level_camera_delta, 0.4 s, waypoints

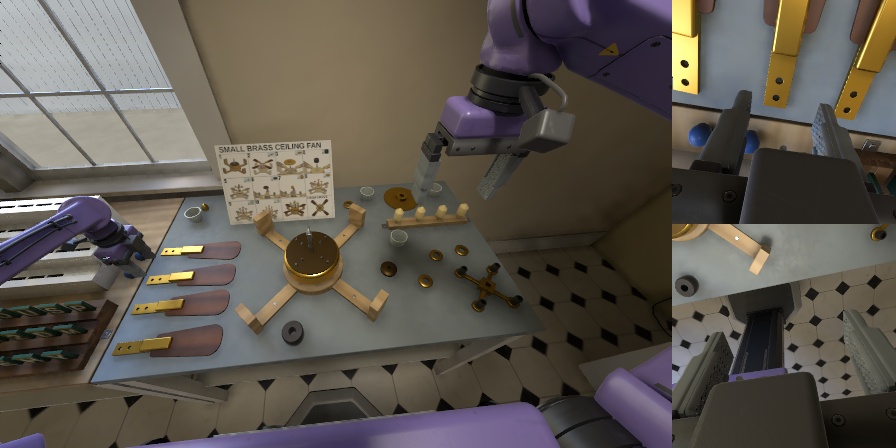R 175 215 260, 0 100 0, 100 0 9, 94. L -565 571 352, 1 100 0, 10 0 -99, 52. Base. Camera 676, 0 74 67, 100 0 0

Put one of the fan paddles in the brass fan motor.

R500500501 L560571511
